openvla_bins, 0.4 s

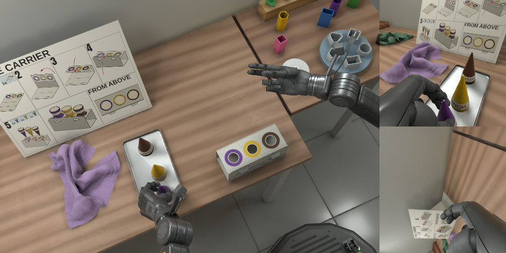R 187 -147 1083, -96 -6 -26, -24 -26 94, 80, tips 15 0 125, 24 94 126, 6 95 125, -10 41 66, -21 39 60. L -85 187 1198, 24 -17 96, 94 29 -18, 21, tips 15 -27 124, 24 -62 125, 6 -65 125, -10 -40 66, -22 -39 60. Base. Camera 2067, -7 -36 -93

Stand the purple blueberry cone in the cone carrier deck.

128 124 125 109 125 132 212 128 128 128 128 128 128 128 128 128 128 128 128 128 128 128 126 121 111 128 128 128 11 129 122 127 128 132 127 128 131 128 128 128 125 129 128 124 128 128 128
